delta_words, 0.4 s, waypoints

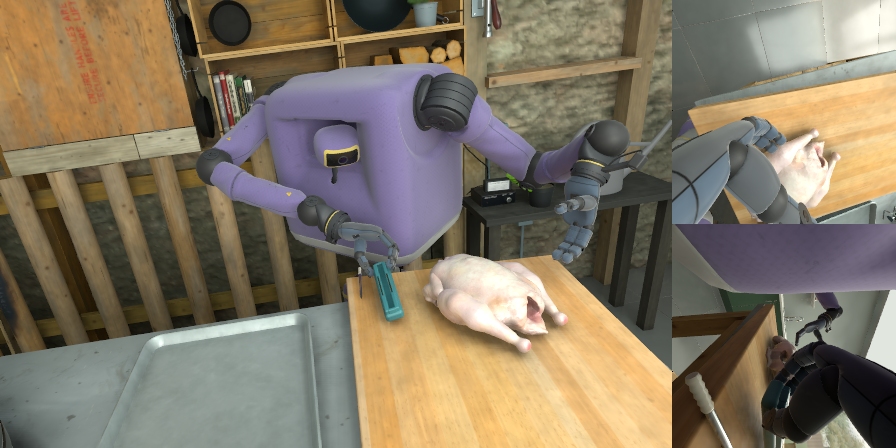R 43 463 834, 24 67 -71, 95 -30 4, 29, tips 17 14 106, 26 59 107, 7 59 107. L 363 373 727, -81 22 -55, -17 -98 -13, 83, tips 17 11 104, 26 -92 106, 7 -92 106. Camera 1448, -5 39 92, 99 11 0

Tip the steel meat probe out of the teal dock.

R right 2 down 10 away 2 tipnear 1 tipleft 15 close 15t505529492i500481493m500489497 L down 1 tipaway 0t500500500i500500499m500500499
